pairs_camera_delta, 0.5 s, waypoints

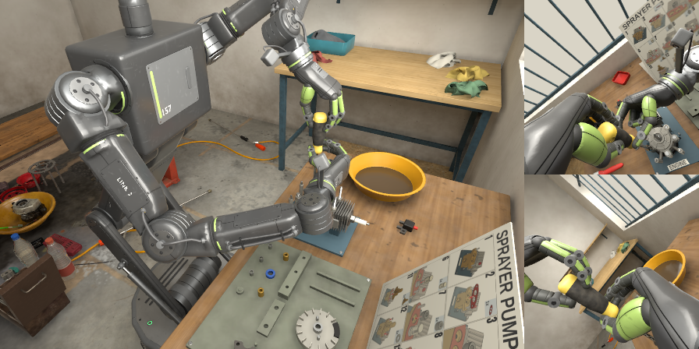R 138 -66 814, -32 -56 77, 95 -20 25, 18, tips 15 29 124, 24 62 125, 6 62 125, -10 42 57, -22 42 51. L 132 -117 777, 2 80 60, -90 -24 35, 21, tips 16 -29 124, 22 -65 125, 3 -65 125, -12 -60 122, -28 -61 109. Base. Camera 1476, -2 -80 -60

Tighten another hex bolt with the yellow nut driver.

R: position x=-1 y=-1 z=+1 rotation rx=+0.1 ry=+5.5 rz=+4.1 grip=-17 thumb thumb_x=+5 thumb_y=+39 thumb_z=-19 index index_x=-3 index_y=-19 index_z=-8 middle middle_x=-1 middle_y=-20 middle_z=-10 ring ring_x=+0 ring_y=+1 ring_z=-1 little little_x=+0 little_y=+0 little_z=+0 | L: position x=+0 y=+0 z=+0 rotation rx=-0.3 ry=+5.5 rz=+4.1 grip=-15 thumb thumb_x=+3 thumb_y=-37 thumb_z=-18 index index_x=-2 index_y=+24 index_z=-10 middle middle_x=+1 middle_y=+13 middle_z=-5 ring ring_x=+0 ring_y=-1 ring_z=+0 little little_x=+1 little_y=+0 little_z=-1 | base forward=+0 left=+0 turn_left=+0.0
